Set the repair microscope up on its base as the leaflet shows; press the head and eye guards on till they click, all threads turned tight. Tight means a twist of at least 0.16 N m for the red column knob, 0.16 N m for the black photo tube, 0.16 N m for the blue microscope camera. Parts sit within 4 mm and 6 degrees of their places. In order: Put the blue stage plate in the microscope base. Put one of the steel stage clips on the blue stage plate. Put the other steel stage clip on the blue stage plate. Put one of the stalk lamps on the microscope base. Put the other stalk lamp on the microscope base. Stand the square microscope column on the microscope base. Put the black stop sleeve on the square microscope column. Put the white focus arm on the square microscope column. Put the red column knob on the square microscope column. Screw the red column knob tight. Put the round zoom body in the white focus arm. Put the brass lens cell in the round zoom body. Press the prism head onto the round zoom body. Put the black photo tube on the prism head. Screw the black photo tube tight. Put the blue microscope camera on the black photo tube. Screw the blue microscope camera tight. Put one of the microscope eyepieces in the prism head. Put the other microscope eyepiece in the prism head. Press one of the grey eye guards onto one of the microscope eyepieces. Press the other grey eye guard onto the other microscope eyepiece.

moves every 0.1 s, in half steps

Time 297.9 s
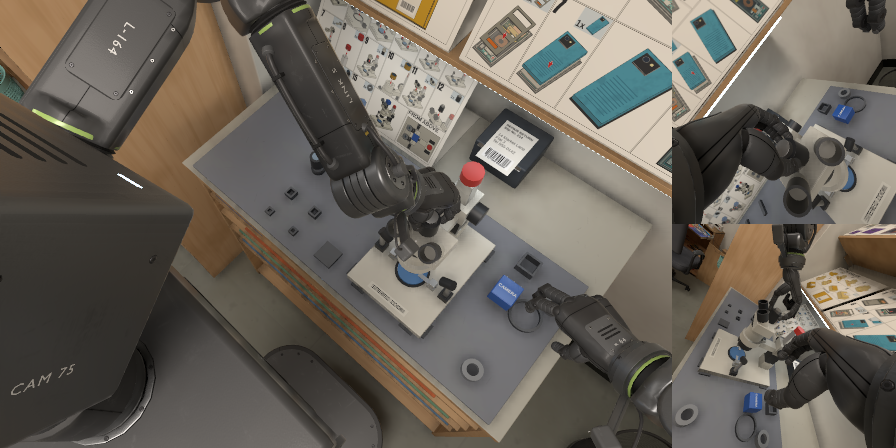C565 R562652284489597523459474588045t512511604i520568605m505568605r492534555l482533550e566592186 L529656325501600501407502464024t514480604i521443605m505442605r492466551l482467546e464569359

L497498499503634501500e455452504
L496498500501620502500r500500498l500499498
L497496502500590500500
L498496504500564500500t500479494r500499498
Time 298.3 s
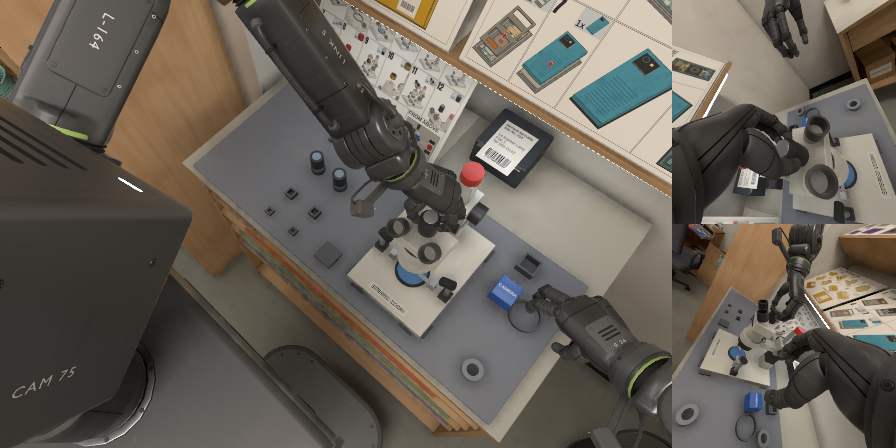C565 R563652284489597523459474588045t512511604i520568605m505568605r492534555l482533550e566592185 L529656325501600501404501528024t514480604i520443605m505442605r492466549l482466544e459560358

L498496504500546500500
L498496501500540500500
L498498501500540500500e523484476
L498498501501540502500t499481494i499509498m501509497r500499499l500499499e516496488
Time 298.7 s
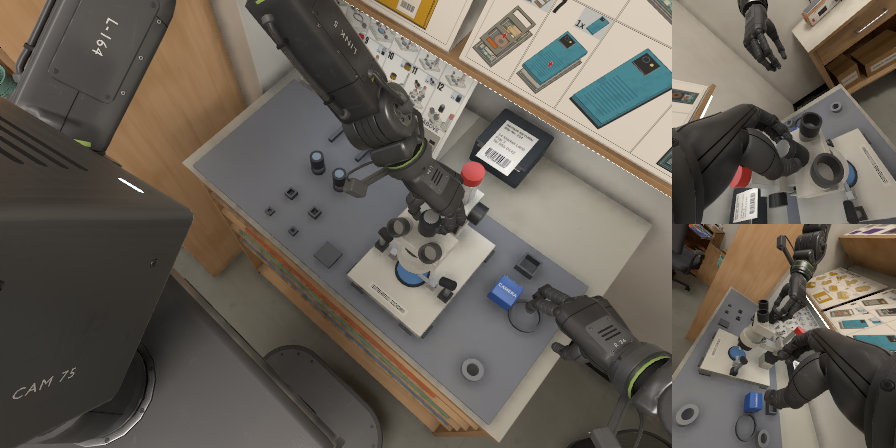C565 R562652284489597523459474588045t512511604i520568605m505568605r492534555l482533550e566592185 L529656325502600501412501548024t514480604i520443605m505443605r492465548l482466544e463556353

L498498501502560503500t499479493i499510497
L497498499504590502500t499478493e517532508
L497498499504614502500m500510496r500499499e516560523
L496498500505626504500e517584532
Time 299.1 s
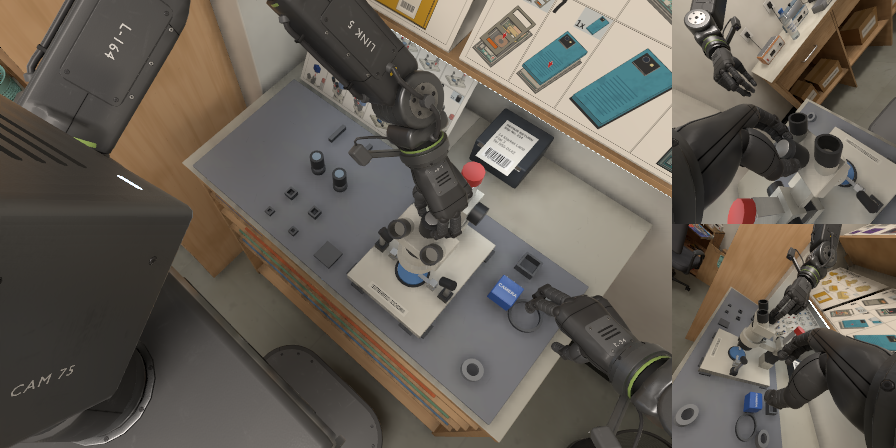C565 R563652284489597523459474588045t512511604i520568605m505568605r492534555l482533550e566592185 L529656324501600501451499587024t512480604i520444605m506442605r492464547l482465543e465560354

L496500505505600504500e517582527
hold
L498498504501522502500
L497498502500506500500
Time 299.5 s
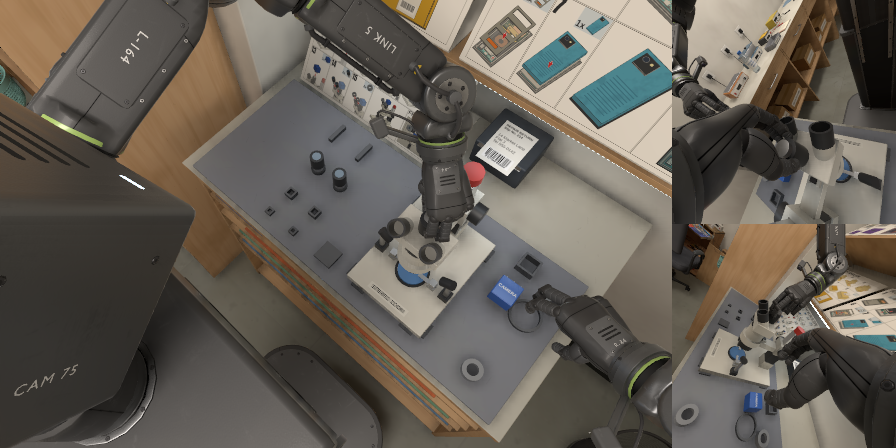C565 R563652284489597523459474587045t512511604i520568605m505568605r492534555l482533550e566592185 L529656325500600503484497599024t512480604i521443605m506442605r492464547l482465543e467569358

L498498501t501480494m499510497
Lt500485496i498507498m499508497
hold
Lm500508498
L497498499500498500500t500493499i500503499m500504499
L497498499500492500500t500501500i501500500m501500500
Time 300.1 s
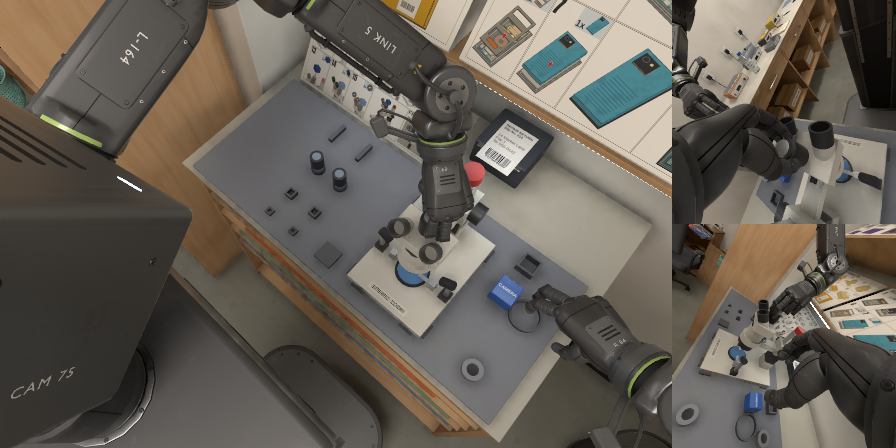C565 R562652284489597523459474588045t512511604i520568605m505568605r492534555l482533550e566592185 L529656325500600503484497599025t512480604i520443605m506441606r492464547l482465543e467570358

L498498501499462498500t500501500i500499500m500499500e478496514
L498498501499422498500t500501500i500499500m500498500
L497498499498390497500t500502500i500498500m500498500
L494498499497376495500t500504500i500497500m500496500
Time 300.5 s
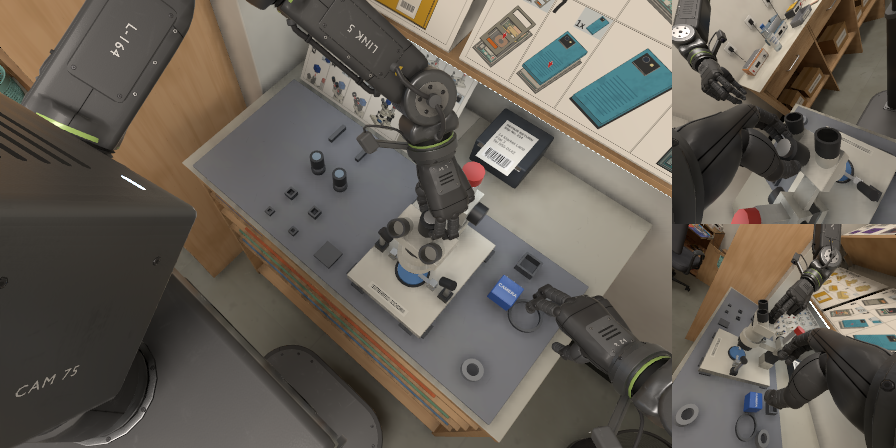C565 R563652284489597523459474588045t512511604i520568605m505568605r492534555l482533550e566592185 L529656325500600503450498587030t512482605i521440605m506439606r492464547l482465543e463566359

L494496499497380495500t501505500i499495500r500501504l500501503
L497496499497392495500t501503500r500501503
L498498501498402497500t501501500r500502506l500502505e521452454
L498500504498400497500r500500503l500500503e522472463
